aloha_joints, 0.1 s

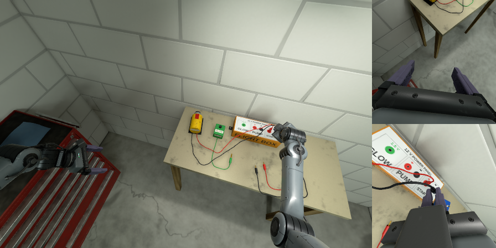R joints 16 10 36 75 -2 -50 -61, 564 -615 165, 57 -38 -73, 25 -77 59, 11. L joints 79 50 -103 73 -43 24 -143, 588 277 230, 16 -54 -82, -98 -16 -9, 94. Torso joints 759. Base. Camera 229 -18 920, 54 -14 -83, -25 -97 0
[1.370, 0.865, -1.805, 1.279, -0.743, 0.425, -2.488, 1.00, 0.273, 0.172, 0.623, 1.301, -0.034, -0.871, -1.072, 0.12, 0.759, 0.000, 0.000, 0.000]

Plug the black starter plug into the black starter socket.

[1.371, 0.865, -1.805, 1.278, -0.743, 0.426, -2.488, 1.00, 0.386, 0.132, 0.722, 1.228, 0.079, -0.878, -0.964, 0.00, 0.759, 0.000, 0.000, 0.000]
